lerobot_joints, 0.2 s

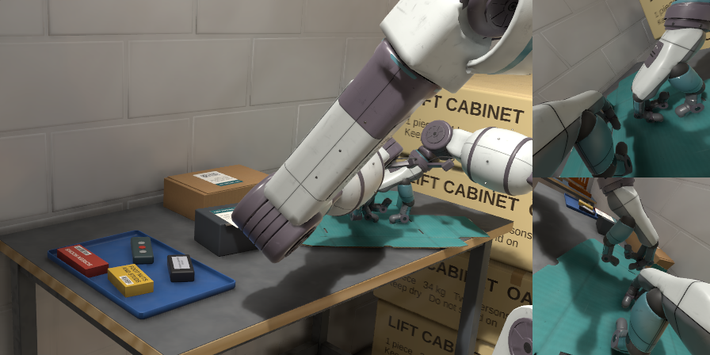R joints 41 20 -35 77 62 -68 -51, 699 -47 1, 1 4 -100, 30 95 4, 12, tips 24 35 132, 26 81 135, 9 54 93. L joints 36 26 -49 102 -2 -71 57, 682 68 39, 17 2 -99, -98 -7 -17, 15, tips 24 -33 133, 26 -82 134, 9 -54 92. Torso joints 555. Base. Camera -784 747 571, 92 -29 -27, -29 -96 6
{"right_j1.pos": 41.3, "right_j2.pos": 19.6, "right_j3.pos": -34.5, "right_j4.pos": 77.0, "right_j5.pos": 61.6, "right_j6.pos": -67.8, "right_j7.pos": -50.5, "right_grip.pos": 10, "right_thumb_x.pos": 24.4, "right_thumb_y.pos": 35.3, "right_thumb_z.pos": 132.5, "right_index_x.pos": 25.9, "right_index_y.pos": 80.9, "right_index_z.pos": 134.8, "right_middle_x.pos": 8.7, "right_middle_y.pos": 54.0, "right_middle_z.pos": 92.7, "left_j1.pos": 35.7, "left_j2.pos": 26.3, "left_j3.pos": -49.0, "left_j4.pos": 101.6, "left_j5.pos": -1.8, "left_j6.pos": -71.0, "left_j7.pos": 57.0, "left_grip.pos": 13, "left_thumb_x.pos": 24.4, "left_thumb_y.pos": -32.6, "left_thumb_z.pos": 132.8, "left_index_x.pos": 25.8, "left_index_y.pos": -82.0, "left_index_z.pos": 134.4, "left_middle_x.pos": 8.5, "left_middle_y.pos": -54.5, "left_middle_z.pos": 92.1, "t1.pos": 555.4, "forward.pos": 0.0, "left.pos": 0.0, "turn_left.pos": 0.0}

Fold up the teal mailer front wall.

{"right_j1.pos": 41.0, "right_j2.pos": 19.4, "right_j3.pos": -34.7, "right_j4.pos": 76.3, "right_j5.pos": 61.3, "right_j6.pos": -67.1, "right_j7.pos": -50.9, "right_grip.pos": 14, "right_thumb_x.pos": 27.5, "right_thumb_y.pos": 32.4, "right_thumb_z.pos": 135.1, "right_index_x.pos": 24.9, "right_index_y.pos": 85.6, "right_index_z.pos": 138.0, "right_middle_x.pos": 8.6, "right_middle_y.pos": 53.7, "right_middle_z.pos": 92.6, "left_j1.pos": 35.9, "left_j2.pos": 26.2, "left_j3.pos": -48.9, "left_j4.pos": 101.5, "left_j5.pos": -1.7, "left_j6.pos": -71.0, "left_j7.pos": 56.9, "left_grip.pos": 14, "left_thumb_x.pos": 24.3, "left_thumb_y.pos": -32.2, "left_thumb_z.pos": 133.4, "left_index_x.pos": 25.6, "left_index_y.pos": -84.4, "left_index_z.pos": 135.0, "left_middle_x.pos": 8.5, "left_middle_y.pos": -53.8, "left_middle_z.pos": 92.7, "t1.pos": 554.1, "forward.pos": 0.2, "left.pos": 0.1, "turn_left.pos": 0.0}
